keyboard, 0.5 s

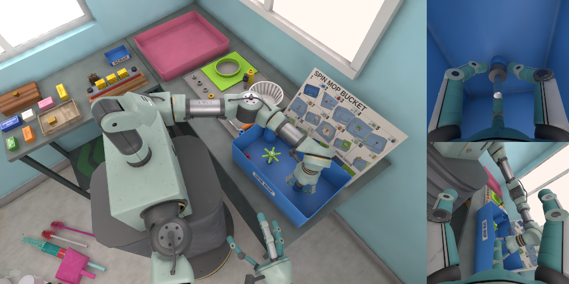R 65 693 128, -33 7 94, 87 -38 33, 142, tips 0 -82 147, 71 41 147, -71 41 147. L 277 923 341, 0 100 0, 52 0 85, 41, tips 0 29 146, 25 -14 147, -25 -14 147. Base. Camera 984, -7 86 51, 100 8 0

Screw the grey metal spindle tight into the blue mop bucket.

L> s1 q57 x1
